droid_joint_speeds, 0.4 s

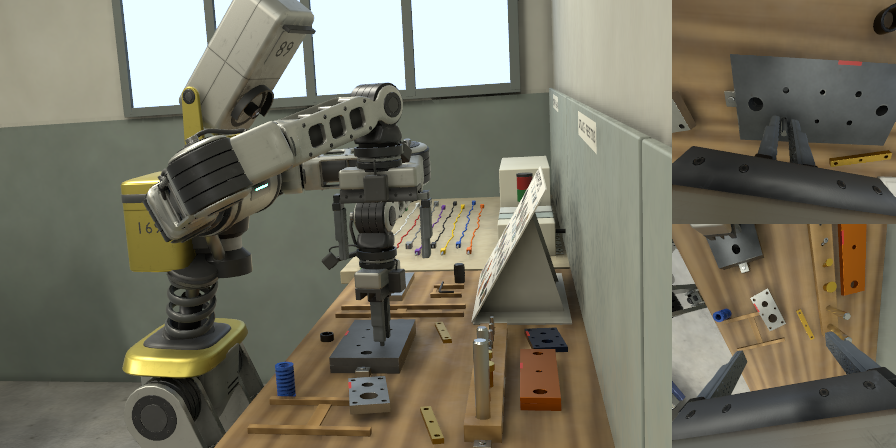R joints 116 60 -93 115 -70 102 -32, 370 -250 245, 0 0 -100, 100 -3 0, 110. L joints 91 11 -102 110 -93 79 -91, 319 -23 52, 0 0 -100, 18 98 0, 15. Torso joints 412. Base. Camera 564 -1435 485, -21 96 -16, 98 21 -7

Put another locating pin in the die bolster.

[0.00, 0.00, 0.00, 0.00, 0.00, 0.00, 0.00, 0.00, 0.14, 0.08, 0.15, -0.03, 0.19, 0.13, 0.00, 0.87, 0.000, 0.000, 0.000, 0.000]
